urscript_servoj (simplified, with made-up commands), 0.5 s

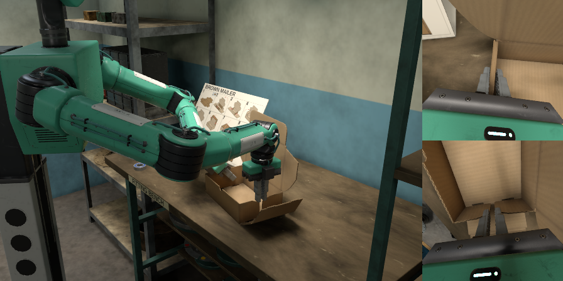R joints 76 31 -90 83 78 -82 -60, 654 -160 75, 0 -1 -100, 92 39 0, 11. L joints 62 19 -92 102 23 -101 100, 587 63 45, 59 32 -74, 34 -93 -13, 13. Torso joints 705. Base. Camera 431 -1245 669, 6 94 -35, 100 -7 -1
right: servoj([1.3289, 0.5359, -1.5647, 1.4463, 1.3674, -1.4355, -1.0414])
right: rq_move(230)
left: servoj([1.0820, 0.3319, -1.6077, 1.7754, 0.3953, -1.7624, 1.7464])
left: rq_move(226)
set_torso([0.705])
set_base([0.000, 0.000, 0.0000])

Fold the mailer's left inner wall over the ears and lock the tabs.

right: servoj([1.3210, 0.5317, -1.5689, 1.4339, 1.3672, -1.4305, -1.0474])
right: rq_move(229)
left: servoj([1.0556, 0.3403, -1.6042, 1.7613, 0.3693, -1.7306, 1.7719])
left: rq_move(239)
set_base([0.000, 0.000, 0.0004])
